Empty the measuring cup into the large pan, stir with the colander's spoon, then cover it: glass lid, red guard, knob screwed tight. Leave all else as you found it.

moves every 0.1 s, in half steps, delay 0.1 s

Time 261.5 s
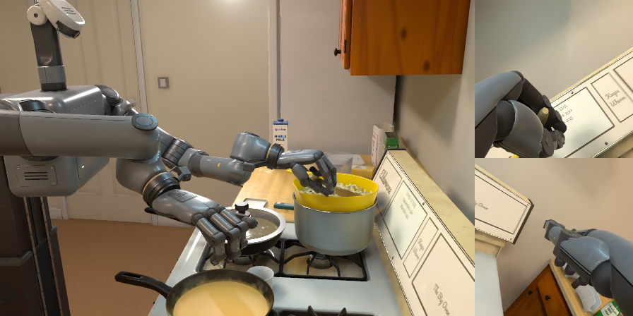C516 R492584399531591472568458440000t566595579i527581604m506585610r484579605e379527396 L551588482557577473424562518000t516460622i524448625m506450623r487460561e451589569

Li500501500
Lr500499501
Lt500499500
Lm500501500
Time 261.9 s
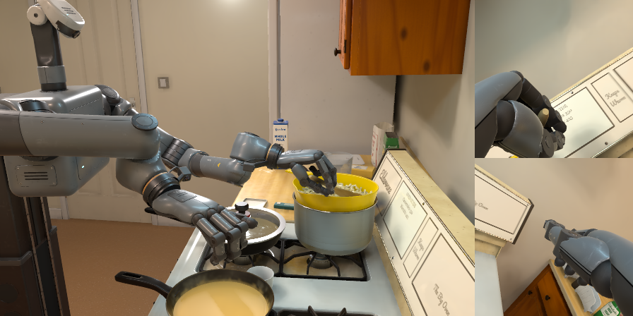C516 R492584399531591472568458440000t566595579i527581604m506585610r484579605e379527396 L551588482557577473424562518000t516460622i524448625m506450624r487459560e451589569

Li500502499
hold
hold
Lt500498500
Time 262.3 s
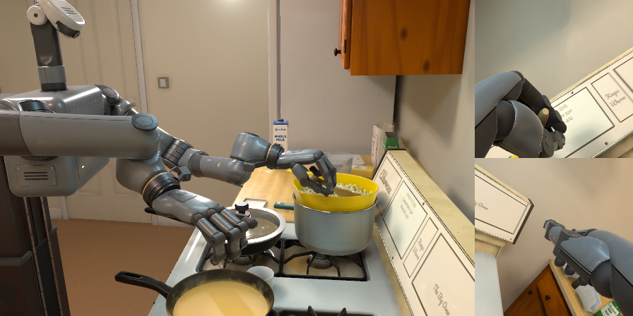C516 R492584399531591472568458440000t566595579i527581604m506585610r484579605e379527396 L551588482557577473424562518000t516460622i524449624m506450624r487459561e451589569

hold
hold
hold
hold
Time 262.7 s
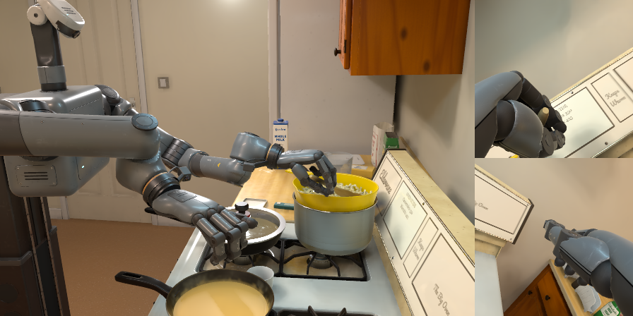C516 R492584399531591472568458440000t566595579i527581604m506585610r484579605e379527396 L551588482557577473424562518000t516460623i524448624m506450624r487459561e451589569

Li500502500
hold
hold
Li500503499
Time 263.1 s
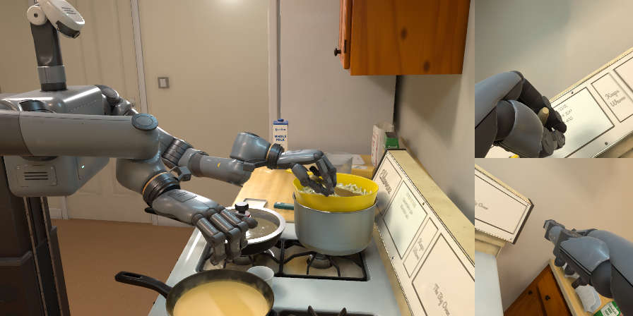C516 R492584399531591472568458440000t566595579i527581604m506585610r484579605e379527396 L551588482557577473424562518000t516460623i524448625m506450624r487459561e451589569

hold
hold
hold
hold
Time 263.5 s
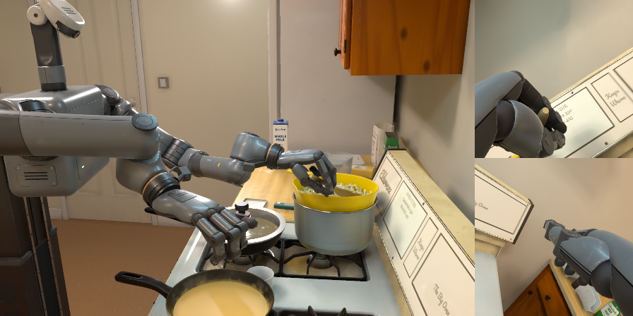C516 R492584399531591472568458440000t566595579i527581604m506585610r484579605e379527396 L551588482557577473424562518000t516460623i524449625m506450624r487459561e451589569

Lt500498500
hold
hold
hold
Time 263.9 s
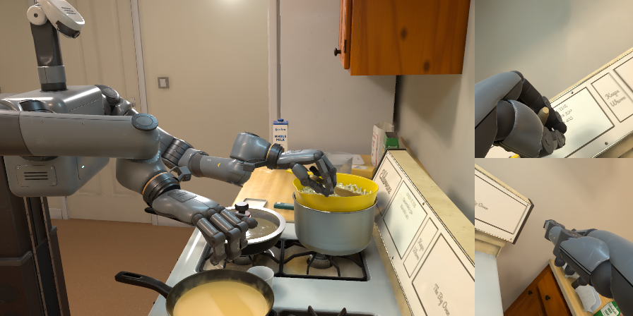C516 R492584399531591472568458440000t566595579i527581604m506585610r484579605e379527396 L551588482557577473424562518000t516460623i524449625m506450624r487459561e451589569

hold
hold
hold
hold
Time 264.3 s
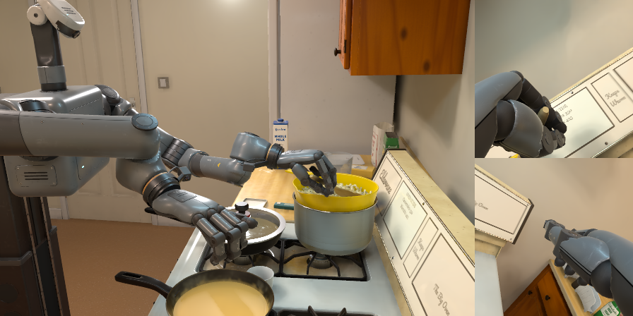C516 R492584399531591472568458440000t566595579i527581604m506585610r484579605e379527396 L551588482557577473424562518000t516460623i524449625m506450624r487459561e451589569

hold
hold
hold
hold
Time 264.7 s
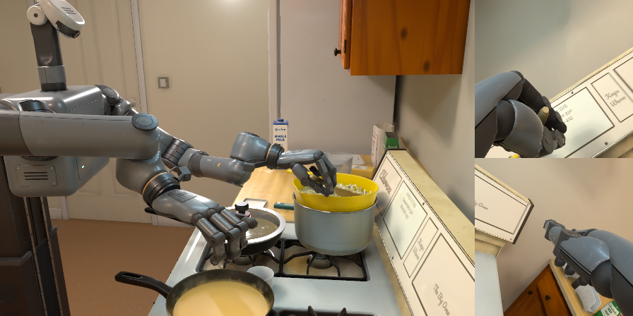C516 R492584399531591472568458440000t566595579i527581604m506585610r484579605e379527396 L551588482557577473424562518000t516460623i524449625m506450624r487459561e451589569

Lt500497499
hold
hold
hold
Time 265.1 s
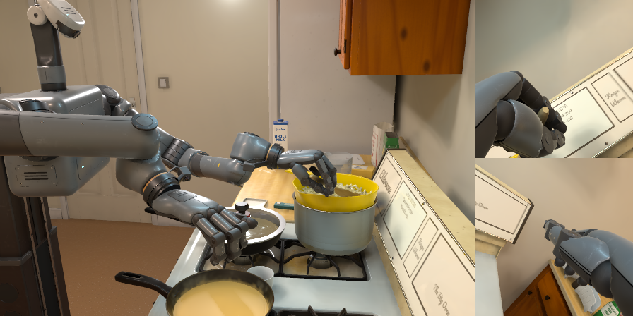C516 R492584399531591472568458440000t566595579i527581604m506585610r484579605e379527396 L551588482557577473424562518000t516460623i524449625m506450624r487459561e451589569

hold
hold
hold
hold
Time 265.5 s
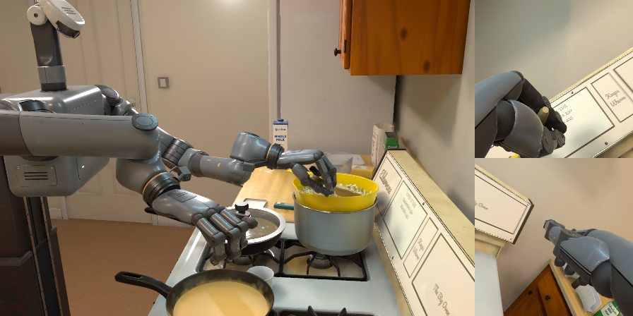C516 R492584399531591472568458440000t566595579i527581604m506585610r484579605e379527396 L551588482557577473424562518000t516459623i524449625m506450624r487459561e451589569

hold
hold
hold
hold
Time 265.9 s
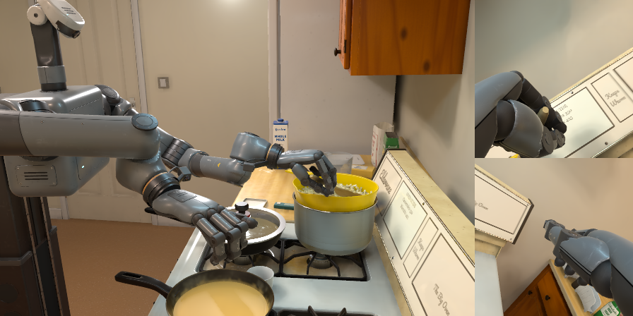C516 R492584399531591472568458440000t566595579i527581604m506585610r484579605e379527396 L551588482557577473424562518000t516459623i524449625m506450624r487459561e451589569

hold
hold
hold
hold
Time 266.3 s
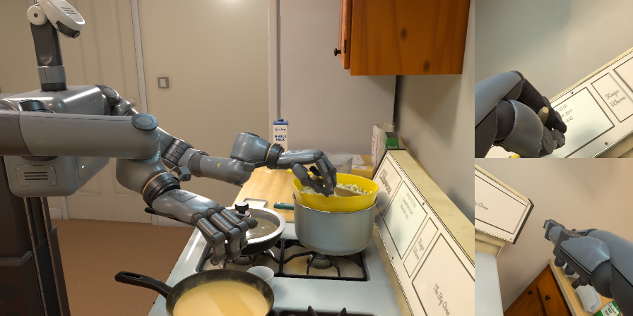C516 R492584399531591472568458440000t566595579i527581604m506585610r484579605e379527396 L551588482557577473424562518000t516459623i524449625m506450624r487459561e451589569

hold
hold
hold
Li500502499
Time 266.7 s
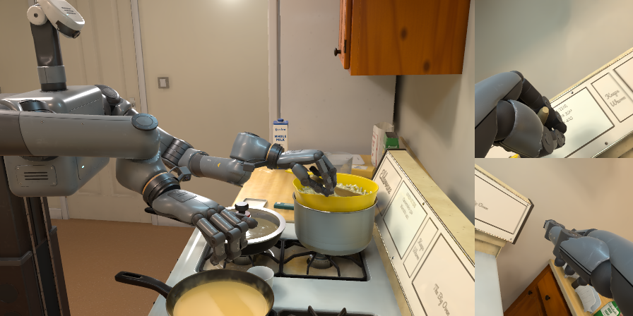C516 R492584399531591472568458440000t566595579i527581604m506585610r484579605e379527396 L551588482557577473424562518000t516459623i524449625m506450624r487459561e451589569

hold
L500500500
L500504497502498499500
L500508494503498497500e504494499
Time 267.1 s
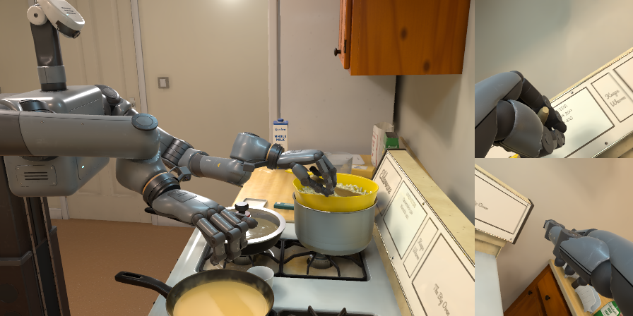C516 R492584399531591472568458440000t566595579i527581604m506585610r484579605e379527396 L551588482557577473424563518000t516459623i524448625m506450624r487459561e451589569

L501514492505498496500e508490501
L502518490508496493500e507490496
L501518489508496493500e502494490
L501518489509496495500
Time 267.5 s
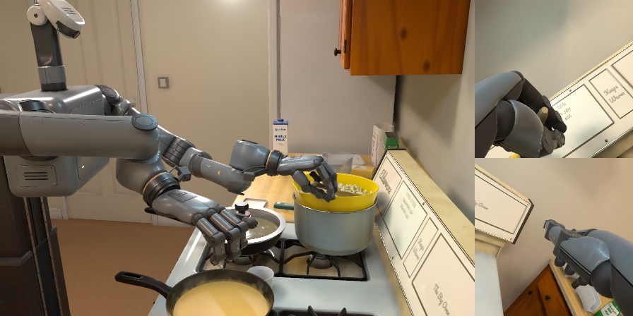C516 R492584399531591472568458440000t566595579i527581604m506585610r484579605e379527396 L551591480561576478426565519000t516459623i524448625m506450624r487459561e452587568

L499518490507496496500
L499514493505498496500
L502510496505498496500
L500506497
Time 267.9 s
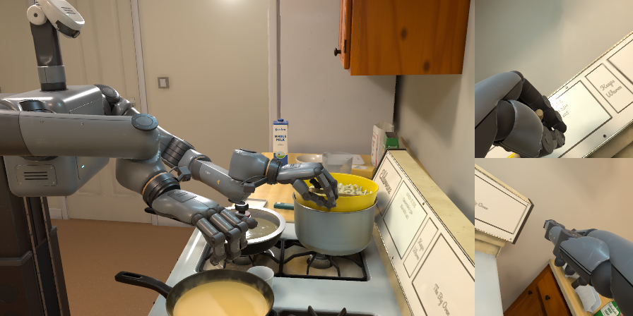C516 R492584399532591472568458440000t566595579i527581604m506585610r484579605e379527396 L551595479564575483428566520000t516459623i524448625m506450624r487459561e452587565

L499504498
L497504500
L496504501
hold
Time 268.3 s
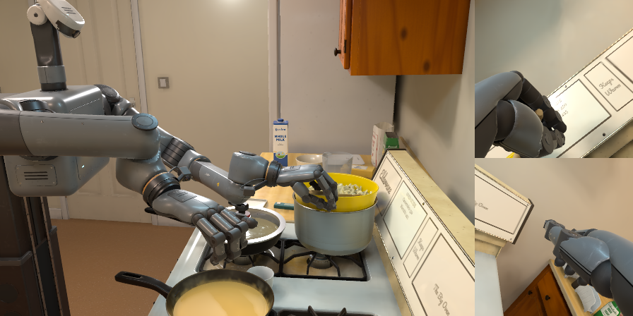C516 R492584399532591472568458440000t566595579i527581604m506585610r484579605e379527396 L551596478564575484428566521000t516459623i524448625m506450624r487459561e452587564

hold
hold
hold
hold
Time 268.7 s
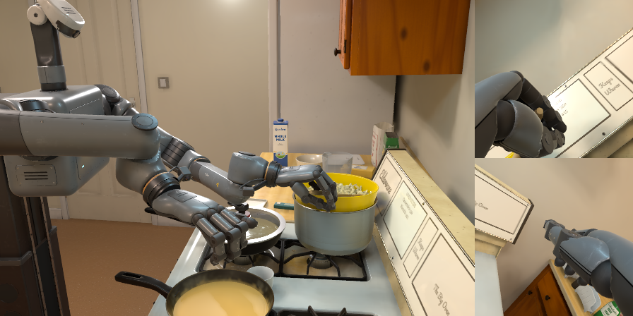C516 R492584399532591472568458440000t566595579i527581604m506585610r484579605e379527396 L551596478564575484428566521000t516459623i524448625m506450624r487459561e452587565

hold
hold
hold
hold
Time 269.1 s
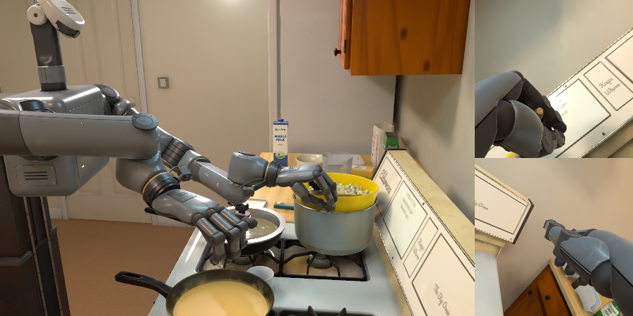C516 R492584399532591472568458440000t566595579i527581604m506585610r484579605e379527396 L551596478564575484428566521000t516459623i524448625m506450624r487459561e452587565

hold
hold
hold
hold
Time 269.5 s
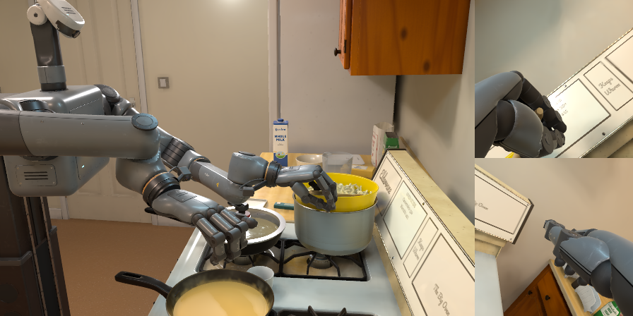C516 R492584399532591472568458440000t566595579i527581604m506585610r484579605e379527396 L551596478564575484428566521000t516459623i524448625m506450624r487459561e452587565

hold
hold
hold
hold
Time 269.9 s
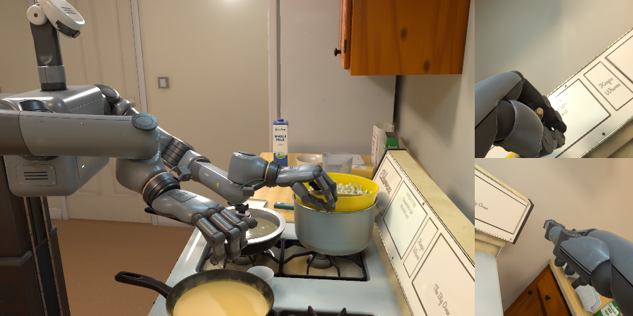C516 R492584399532591472568458440000t566595579i527581604m506585610r484579605e379527396 L551596478564575484428566521000t516459623i524448625m506450624r487459561e452587565

L504502499502494499500
L509504498505490496500
L510504496505486496500
L510506496503484497500
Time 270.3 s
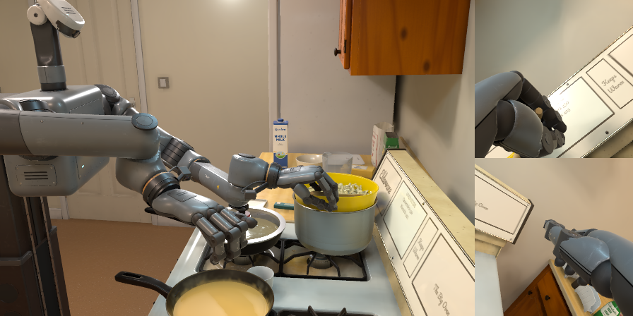C516 R492584399532591472568458440000t566595579i527581604m506585610r484579605e379527396 L552596479566574489428567518000t516459623i524448625m506450624r487458560e452587562

L511506498503486497500
L510502499502488499500
hold
L500502500500498500500
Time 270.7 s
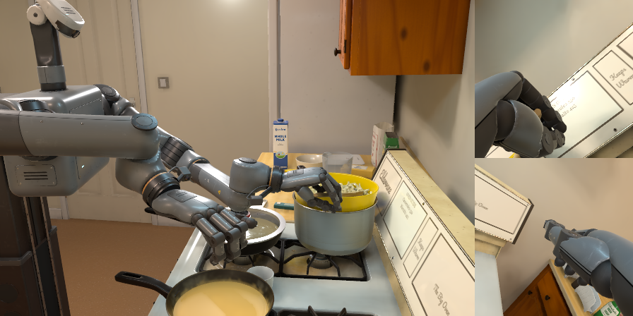C516 R492584399532591472568458440000t566595579i527581604m506585610r484579605e379527396 L554597478568573497427568512000t516459623i524448625m506450624r487458560e451584556

L501502502
hold
hold
L500500500
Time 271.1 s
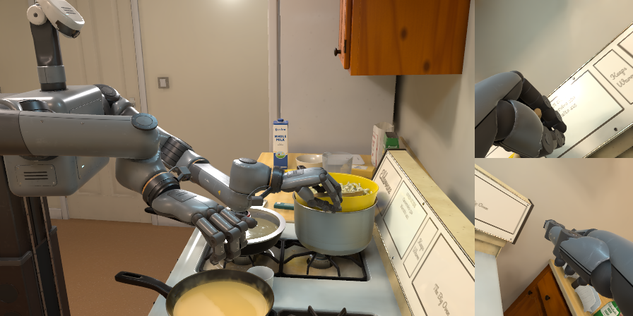C516 R492584399532591472568458440000t566595579i527581604m506585610r484579605e379527396 L554597478568573497427568512000t516459623i524448625m506450624r487458560e451584556

hold
hold
hold
hold
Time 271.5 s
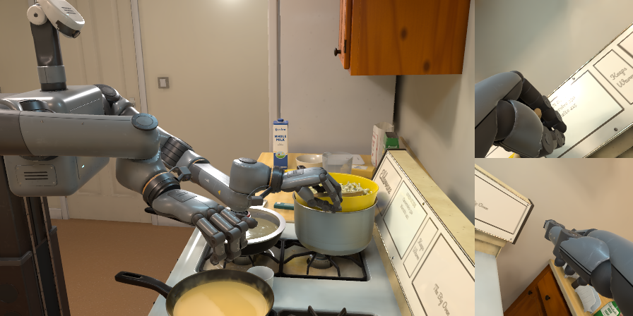C516 R492584399532591472568458440000t566595579i527581604m506585610r484579605e379527396 L554597478568573497427568512000t516459623i524448625m506450624r487458560e451584556

hold
hold
hold
hold
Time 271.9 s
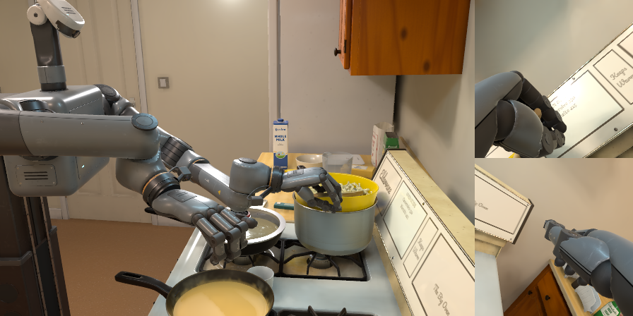C516 R492584399532591472568458440000t566595579i527581604m506585610r484579605e379527396 L554597478568573497427568512000t516459623i524448625m506450624r487458560e451584556

hold
hold
hold
hold
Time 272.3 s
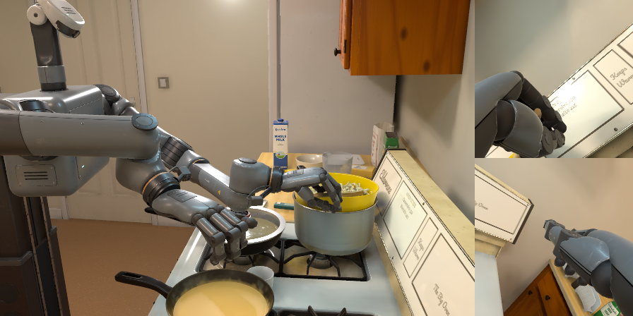C516 R492584399532591472568458440000t566595579i527581604m506585610r484579605e379527396 L554597478568573497427568512000t516459623i524448625m506450624r487458560e451584556

hold
hold
hold
hold
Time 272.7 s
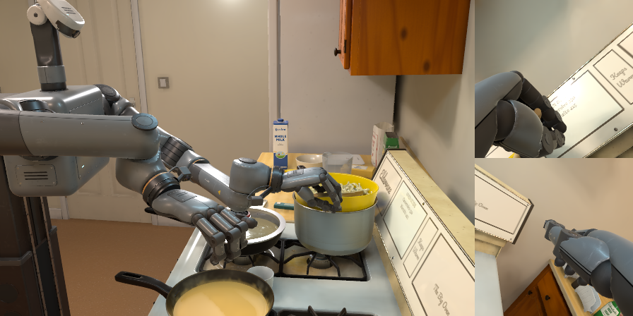C516 R492584399532591472568458440000t566595579i527581604m506585610r484579605e379527396 L554597478568573497427568512000t516459623i524448625m506450624r487458560e451584556

hold
hold
hold
hold
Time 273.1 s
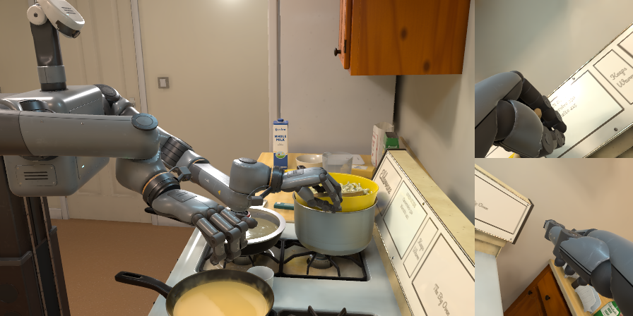C516 R492584399532591472568458440000t566595579i527581604m506585610r484579605e379527396 L554597478568573497427568512000t516459623i524448625m506450624r487458560e451584556

hold
hold
hold
hold
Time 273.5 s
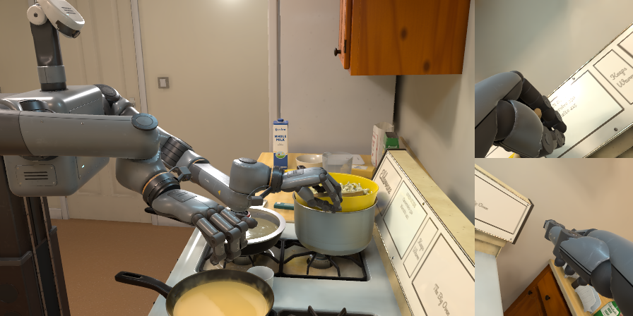C516 R492584399532591472568458440000t566595579i527581604m506585610r484579605e379527396 L554597478568573497427568512000t516459623i524448625m506450624r487458560e451584556

hold
hold
hold
hold
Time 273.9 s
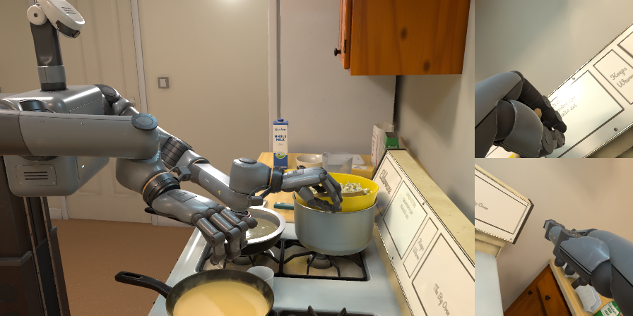C516 R492584399532591472568458440000t566595579i527581604m506585610r484579605e379527396 L554597478568573497427568512000t516459623i524448625m506450624r487458560e451584556

hold
hold
hold
hold
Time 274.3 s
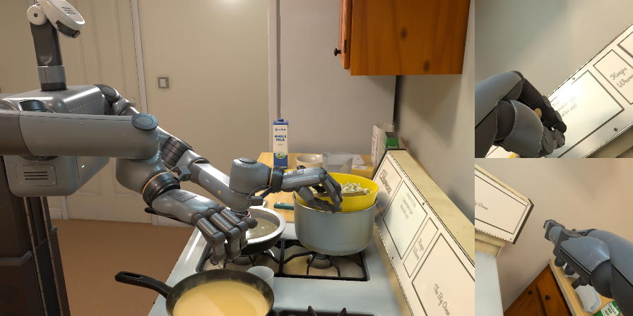C516 R492584399532591472568458440000t566595579i527581604m506585610r484579605e379527396 L554597478568573497427568512000t516459623i524448625m506450624r487458560e451584556

hold
hold
hold
hold
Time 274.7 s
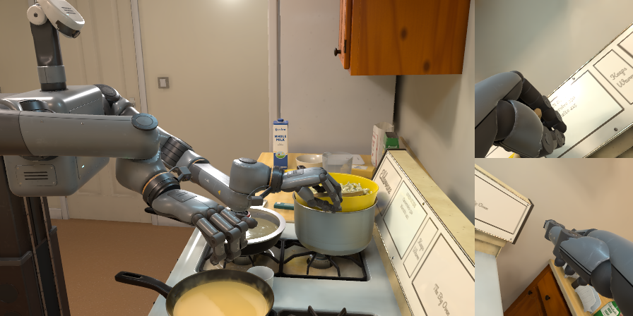C516 R492584399532591472568458440000t566595579i527581604m506585610r484579605e379527396 L554597478568573497427568512000t516459623i524448625m506450624r487458560e451584556

hold
hold
hold
hold
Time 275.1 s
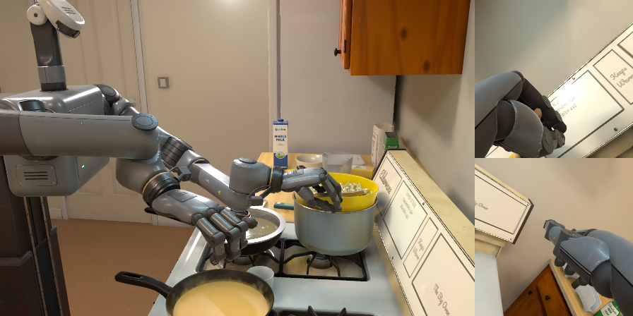C516 R492584399532591472568458440000t566595579i527581604m506585610r484579605e379527396 L554597478568573497427568512000t516459623i524448625m506450624r487458560e451584556

hold
hold
Lt500499500i500502500m500500499
L500498500t500508501i501492501m500490501r500500502
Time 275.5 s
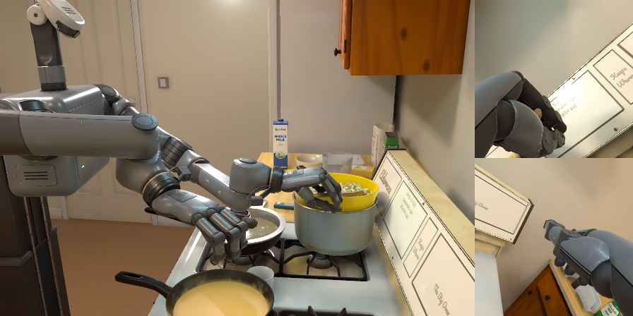C516 R492584399532591472568458440000t566595579i527581604m506585610r484579605e379527396 L554597478568573497427568512000t516459623i524448625m506450624r487458560e451584556

L500496500t500524501i502473502m500474502r500500503
L500494500t500532500i503469499m500471501r500499504
L500494500t500527500i503473498m500473500r500500502
L500494500m500484499r500502504
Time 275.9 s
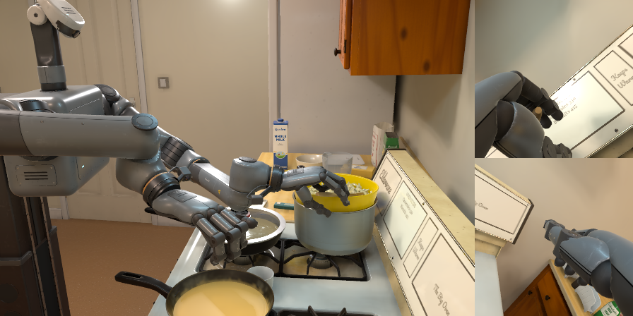C516 R492584399531591472568458440000t566595579i527581604m506585610r484579605e379527396 L554596478568573497427568512044t516484624i526423627m506424626r487458564e451584556

Lt501506500r500502503
L498494501i500498499r500501502
L496494501
L494496500
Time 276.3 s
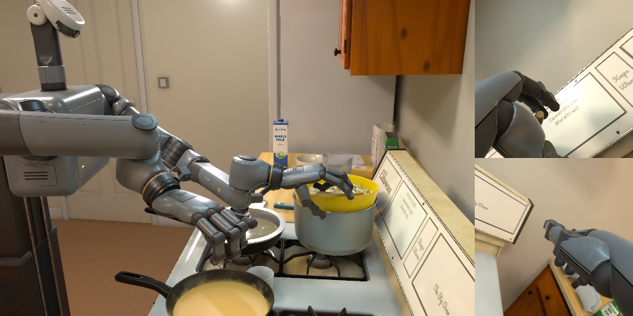C516 R492584399531591472568458440000t566595579i527581604m506585610r484579605e379527396 L554595478568573497427568512064t517494624i527413625m506412625r487460567e452584556

L493496501
L490492501
L486488502
L483486502
